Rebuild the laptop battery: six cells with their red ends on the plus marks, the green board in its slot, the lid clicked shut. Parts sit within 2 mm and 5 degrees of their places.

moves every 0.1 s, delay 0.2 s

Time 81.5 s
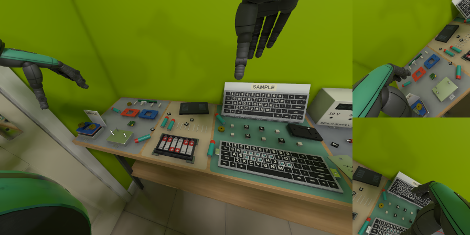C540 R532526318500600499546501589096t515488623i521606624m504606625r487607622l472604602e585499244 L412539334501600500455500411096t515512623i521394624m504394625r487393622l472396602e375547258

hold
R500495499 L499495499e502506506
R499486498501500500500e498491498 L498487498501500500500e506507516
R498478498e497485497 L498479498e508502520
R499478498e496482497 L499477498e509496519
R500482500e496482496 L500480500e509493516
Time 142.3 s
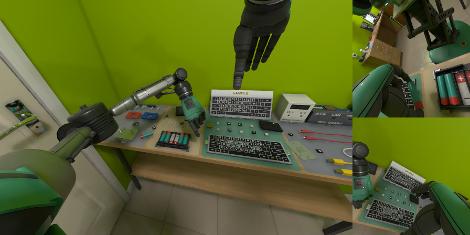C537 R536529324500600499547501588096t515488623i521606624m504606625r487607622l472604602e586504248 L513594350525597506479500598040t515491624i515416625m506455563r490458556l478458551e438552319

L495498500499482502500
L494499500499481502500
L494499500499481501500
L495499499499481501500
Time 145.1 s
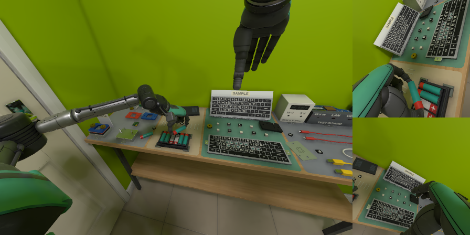C537 R536530324500600499547501588096t515488623i521606624m504606625r487607622l472604602e586504248 L496595353496600506419500441040t515491624i515416625m506455563r490458556l478458551e399546303

L495502500499481498500e501498501
L496503500499482498500
L496504501499482499500
L497504500499481499500t502485499
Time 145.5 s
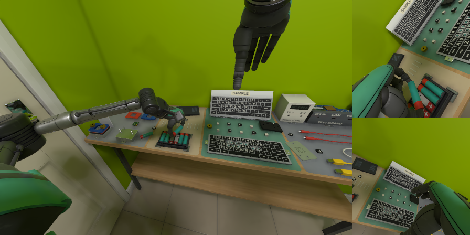C537 R536530324500600499547501588096t515488623i521606624m504606625r487607622l472604602e586504248 L493596353497600503439501421040t515491624i515416625m506455563r490458556l478458551e399546302

L498504500499482498500
L499504500499483498500
L499504500500487499500
L500502500500491500500
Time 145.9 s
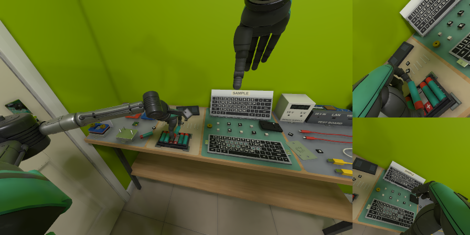C537 R535529324500600499547501588096t515488623i521606624m504606625r487607622l472604602e586504248 L492598353499600500462500408040t516491625i515416625m506455563r490458556l478458551e400547304

L500501500
L500500500500499500500
hold
hold
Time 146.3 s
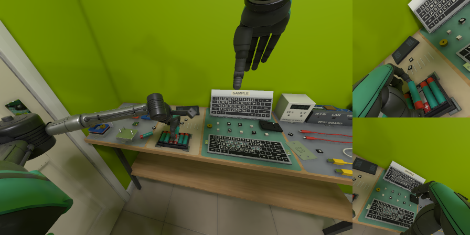C537 R535529324500600499547501588096t515488623i521606624m504606625r487607622l472604602e586504248 L492599353500600500473500404040t516491625i515416625m506455563r490458556l478458551e402548305

L499506500
L499513500
L499515500
L499512499
L500509499
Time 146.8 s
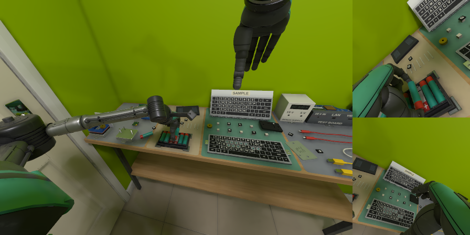C537 R535529324500600499547501588096t515488623i521606624m504606625r487607622l472604602e586504248 L492602353500600500473500404040t516491625i515416625m506455563r490458556l478458551e402549305

L500507499t500488499i501511499
L500504500t500496500i500504500
Lt500501500i500499500
Lt500501500i500499500
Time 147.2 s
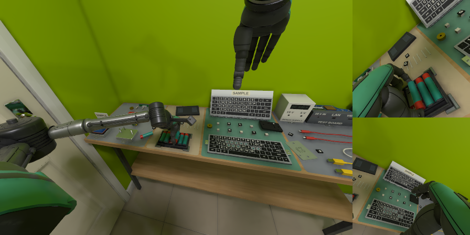C537 R535529324500600499547501588096t515488623i521606624m504606625r487607622l472604602e586504248 L492606353500600500473500404040t516491624i515416625m506455563r490458556l478458551e402550305

Lt500502500i500498500
Lt500503500i500498500
Lt500506500i500495500m500500502r500501501l500501501
Lt499507500m500501506r500503503l500501504
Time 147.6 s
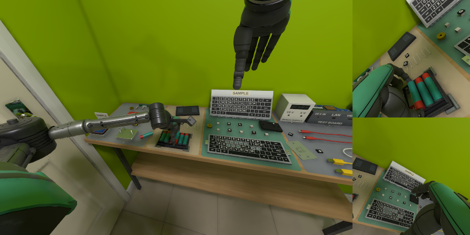C537 R535529324500600499547501588096t515488623i521606624m504606625r487607622l472604602e586504248 L492606353500600500473500404043t516492624i515414625m506455563r490458556l478458551e402550305

Lt499508500m500502507r500501506l500501503
Lt499509499m500501507r500501505l501501506
L500499499t499511499i500498500m500500505l501501504
L499491498t499514498i500497500m500500504r500500502l501501504
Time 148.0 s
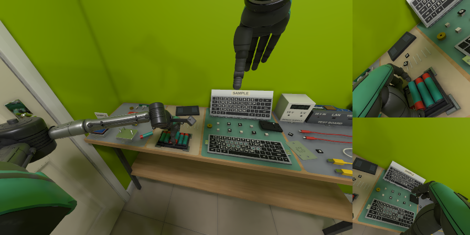C537 R535529324500600499547501588096t515488623i521606624m504606625r487607622l472604602e586504248 L492606354500600500473500404045t516493625i515409625m506456568r490460559l478460554e402550304

L499483496t499515498r500500502l500500502
R500499499 L497485487t499508499m500500501r500500502
L495494478t500497501r500500502l500500501
L493500474t500494501r500500502
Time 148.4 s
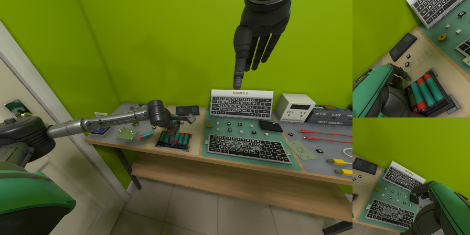C537 R535529324500600499547501588096t515488623i521606624m504606625r487607622l472604602e586504248 L491603353500600500473500404058t515505624i515407625m506457574r490460564l479461559e402549304

L494502476
L497503484t500497500
L499503493
hold
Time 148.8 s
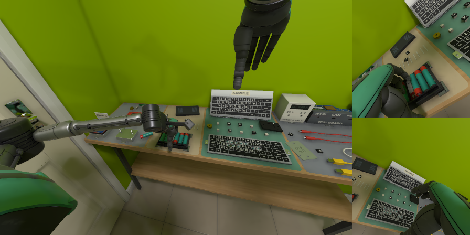C537 R536529324500600499547501588096t515488623i521606624m504606625r487607622l472604602e586504248 L489602343500600500473500404055t514502624i515406625m506457574r490460566l479461560e397548301

hold
L500500500
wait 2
L500503500
L500505500
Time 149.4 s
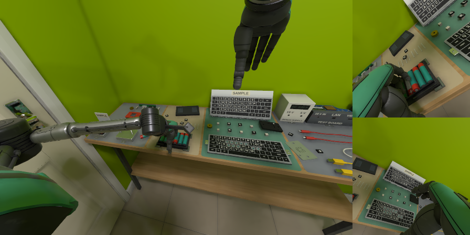C537 R536529324500600499547501588096t515488623i521606624m504606625r487607622l472604602e586504248 L489603341500600500473500404054t515500624i515406625m506457574r490460566l479461560e397548301

L500506499
L500506500
L500508500
L499510500
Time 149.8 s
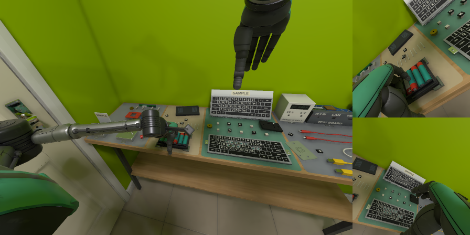C537 R536529324500600499547501588096t515488623i521606624m504606625r487607622l472604602e586504248 L489605341500600500473500404054t515500624i514406625m506457574r490460566l479461560e397548301

L499511500
L499512500i502500501
Li502500501
hold
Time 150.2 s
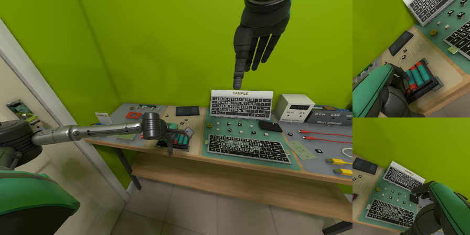C537 R536529324500600500547500588096t515488623i521606624m504606625r487607622l472604602e586504249 L489606342501600503472503404054t515500624i514406625m506457574r490460566l479461560e397549301

Li502503501
hold
Li502505501
L498508500i502506501
L497500501495501501500
L496490501496504501500i502507501
